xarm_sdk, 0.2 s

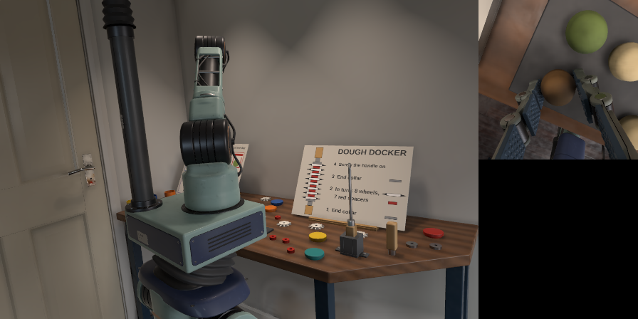R 295 335 33, 0 0 -100, 77 -63 0, 41. Base. Camera -416 -619 472, 65 74 -17, 74 -67 -8
arm.set_servo_cartesian([294.8, 335.2, 33.1, 180.0, -0.3, 50.8])
arm.set_gripper_position(251)
base.move(0.0, 0.0, 0.0)

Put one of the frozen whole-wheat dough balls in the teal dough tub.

arm.set_servo_cartesian([294.8, 335.1, 32.4, 180.0, -0.3, 50.8])
arm.set_gripper_position(233)
base.move(0.0, -0.1, 0.0)
